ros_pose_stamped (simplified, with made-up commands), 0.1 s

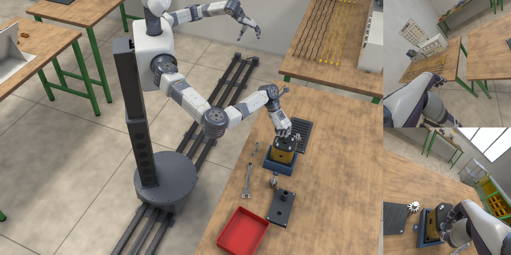R 567 -450 184, 1 1 -100, 44 -90 -1, 13, tips 15 27 124, 16 66 126, 6 43 74, -10 40 66, -21 40 59. L 590 205 298, 0 0 -100, -100 0 0, 96, tips 15 12 123, 21 -106 124, 4 -106 125, -13 -107 122, -28 -104 102. Base. Camera 9 -1438 1372, 9 68 -73, 99 -17 -3
right_pose: {position: {x: 0.5669, y: -0.4498, z: 0.1837}, orientation: {x: -0.974, y: -0.226, z: -0.005, w: 0.004}}
right_gripper: {position: 0.0127}
right_thumb: {thumb_x: 0.0152, thumb_y: 0.0271, thumb_z: 0.1245}
right_index: {index_x: 0.0156, index_y: 0.0665, index_z: 0.1255}
right_middle: {middle_x: 0.0064, middle_y: 0.0432, middle_z: 0.0740}
right_ring: {ring_x: -0.0098, ring_y: 0.0400, ring_z: 0.0660}
right_little: {little_x: -0.0210, little_y: 0.0396, little_z: 0.0591}
left_pose: {position: {x: 0.5901, y: 0.2049, z: 0.2978}, orientation: {x: -0.707, y: 0.707, z: 0.000, w: 0.000}}
left_gripper: {position: 0.0960}
left_thumb: {thumb_x: 0.0150, thumb_y: 0.0120, thumb_z: 0.1231}
left_index: {index_x: 0.0211, index_y: -0.1056, index_z: 0.1242}
left_middle: {middle_x: 0.0040, middle_y: -0.1062, middle_z: 0.1253}
left_ring: {ring_x: -0.0126, ring_y: -0.1069, ring_z: 0.1215}
left_little: {little_x: -0.0282, little_y: -0.1044, little_z: 0.1022}
base: {forward: 0.0000, left: 0.0000, turn_left: 0.000}

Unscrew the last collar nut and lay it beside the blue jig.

right_pose: {position: {x: 0.5672, y: -0.4491, z: 0.1829}, orientation: {x: -0.999, y: 0.045, z: 0.000, w: 0.001}}
right_gripper: {position: 0.0106}
right_thumb: {thumb_x: 0.0152, thumb_y: 0.0297, thumb_z: 0.1244}
right_index: {index_x: 0.0155, index_y: 0.0638, index_z: 0.1255}
right_middle: {middle_x: 0.0063, middle_y: 0.0435, middle_z: 0.0736}
right_ring: {ring_x: -0.0098, ring_y: 0.0399, ring_z: 0.0658}
right_little: {little_x: -0.0208, little_y: 0.0396, little_z: 0.0591}
left_pose: {position: {x: 0.5904, y: 0.2051, z: 0.2976}, orientation: {x: -0.707, y: 0.707, z: 0.000, w: 0.000}}
